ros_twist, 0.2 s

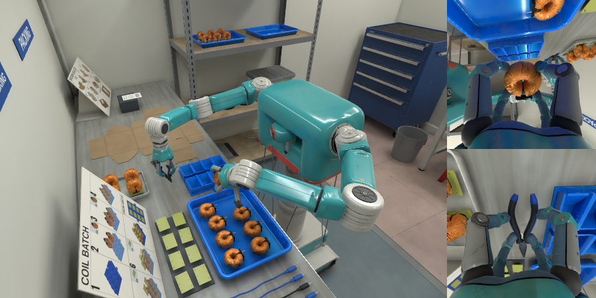R 615 -141 863, 0 3 -100, -66 76 2, 41, tips 0 -32 122, 38 0 123, 0 22 121, -19 0 121. L 475 111 966, -2 -77 -64, 81 36 -46, 56, tips 0 37 123, 34 0 123, 0 -33 123, -35 0 123. Base. Camera 795 757 1604, -37 -73 -58, -88 47 -2

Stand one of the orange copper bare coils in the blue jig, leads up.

right_twist: {linear: {x: 0.012, y: -0.010, z: -0.122}, angular: {x: -0.06, y: -0.02, z: 0.04}}
right_gripper: {position: 0.026}
right_thumb: {thumb_x: 0.000, thumb_y: 0.000, thumb_z: 0.000}
right_index: {index_x: 0.000, index_y: 0.000, index_z: 0.000}
right_middle: {middle_x: 0.000, middle_y: 0.000, middle_z: 0.000}
right_ring: {ring_x: 0.000, ring_y: 0.000, ring_z: 0.000}
left_twist: {linear: {x: -0.063, y: 0.077, z: 0.014}, angular: {x: -0.47, y: 0.11, z: 0.48}}
left_gripper: {position: 0.041}
left_thumb: {thumb_x: 0.000, thumb_y: 0.000, thumb_z: 0.000}
left_index: {index_x: 0.000, index_y: 0.000, index_z: 0.000}
left_middle: {middle_x: 0.005, middle_y: -0.001, middle_z: -0.001}
left_ring: {ring_x: 0.000, ring_y: 0.000, ring_z: 0.000}
cmd_vel: {linear: {x: 0.000, y: 0.000}, angular: {z: 0.00}}
